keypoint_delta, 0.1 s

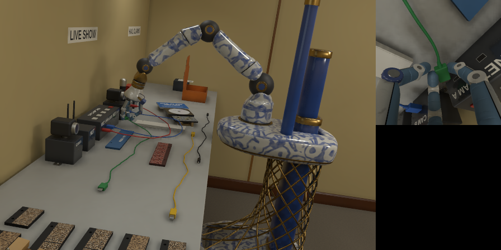R -233 461 1679, -26 97 3, -96 -25 -8, 20, tips 0 -23 147, 18 13 151, -5 -7 144. Base. Camera 508, 3 27 96, 99 -12 0

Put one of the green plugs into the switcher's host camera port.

R500500500486496499514504501t500500500i484488492m511506497 B500500500
